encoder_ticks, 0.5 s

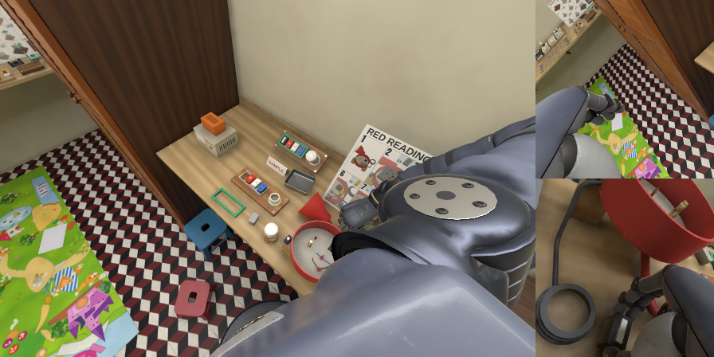R joints 58 99 -125 106 -27 30 46, 176 -424 27, 0 1 -100, 27 96 0, 32, tips 15 21 124, 24 68 125, 7 69 125, -10 40 65, -21 39 59. L joints 113 51 -75 117 84 -98 65, 472 185 515, 0 0 -100, -100 0 0, 96, tips 15 12 123, 21 -106 124, 4 -106 125, -13 -107 122, -28 -104 102. Torso joints 793. Base. Head -36 54. Camera 109 -44 696, 48 -35 -81, -59 -81 0
2712,3178,631,3252,1741,2390,2577,32,15,21,124,24,68,125,7,69,125,-10,40,65,-21,39,59,3337,2628,1199,3379,3009,932,2782,96,15,12,123,21,-106,124,4,-106,125,-13,-107,122,-28,-104,102,793,0,0,2048,1636,2658

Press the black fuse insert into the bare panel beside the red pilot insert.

2675,3280,759,3337,1594,2466,2715,16,16,40,119,23,58,123,6,62,123,-10,40,59,-21,40,54,3338,2629,1200,3379,3011,931,2781,96,15,12,123,21,-106,124,4,-106,125,-13,-107,122,-28,-104,102,792,0,0,2048,1636,2658
